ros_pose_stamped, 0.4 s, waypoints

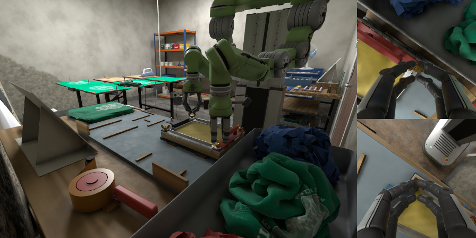R 399 -159 107, 0 0 -100, -60 80 0, 2, tips 18 -10 146, 18 8 146, -18 9 146, -18 -8 146. L 591 94 103, -10 0 -99, 84 54 -8, 3, tips 18 10 147, 18 -9 147, -18 -10 146, -18 9 147. Base. Camera 1073 334 356, -71 -62 -33, -65 76 -1
right_pose: {position: {x: 0.3988, y: -0.1592, z: 0.1066}, orientation: {x: 0.317, y: -0.948, z: -0.002, w: 0.001}}
right_gripper: {position: 0.0018}
right_thumb: {thumb_x: 0.0184, thumb_y: -0.0096, thumb_z: 0.1459}
right_index: {index_x: 0.0184, index_y: 0.0081, index_z: 0.1457}
right_middle: {middle_x: -0.0184, middle_y: 0.0086, middle_z: 0.1456}
right_ring: {ring_x: -0.0184, ring_y: -0.0079, ring_z: 0.1459}
left_pose: {position: {x: 0.5910, y: 0.0938, z: 0.1033}, orientation: {x: -0.478, y: -0.877, z: 0.024, w: 0.044}}
left_gripper: {position: 0.0030}
left_thumb: {thumb_x: 0.0182, thumb_y: 0.0096, thumb_z: 0.1468}
left_index: {index_x: 0.0184, index_y: -0.0094, index_z: 0.1465}
left_middle: {middle_x: -0.0184, middle_y: -0.0099, middle_z: 0.1462}
left_ring: {ring_x: -0.0184, ring_y: 0.0091, ring_z: 0.1468}
base: {forward: 0.0000, left: 0.0000, turn_left: 0.000}

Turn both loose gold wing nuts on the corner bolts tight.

right_pose: {position: {x: 0.3987, y: -0.1595, z: 0.1062}, orientation: {x: 0.695, y: -0.719, z: -0.003, w: 0.001}}
right_gripper: {position: 0.0032}
right_thumb: {thumb_x: 0.0184, thumb_y: -0.0097, thumb_z: 0.1463}
right_index: {index_x: 0.0184, index_y: 0.0096, index_z: 0.1464}
right_middle: {middle_x: -0.0184, middle_y: 0.0097, middle_z: 0.1466}
right_ring: {ring_x: -0.0184, ring_y: -0.0100, ring_z: 0.1470}
left_pose: {position: {x: 0.5907, y: 0.0933, z: 0.1084}, orientation: {x: -0.023, y: -0.998, z: -0.001, w: 0.052}}
left_gripper: {position: 0.0037}
left_thumb: {thumb_x: 0.0189, thumb_y: 0.0095, thumb_z: 0.1468}
left_index: {index_x: 0.0184, index_y: -0.0095, index_z: 0.1462}
left_middle: {middle_x: -0.0184, middle_y: -0.0100, middle_z: 0.1462}
left_ring: {ring_x: -0.0184, ring_y: 0.0100, ring_z: 0.1466}
